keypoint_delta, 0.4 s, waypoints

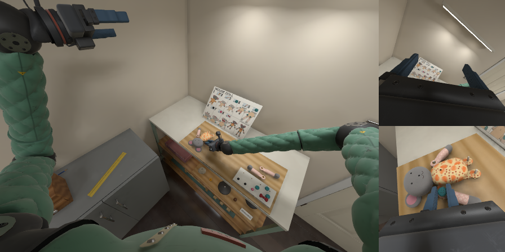R 142 778 576, -46 61 65, 82 0 58, 21. L -207 61 453, 70 7 71, 68 -37 -63, 110. Base. Camera 1619, 0 72 69, 100 0 0

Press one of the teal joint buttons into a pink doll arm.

R500492500518501512483501487 L500501502500499499500499499 B500500500
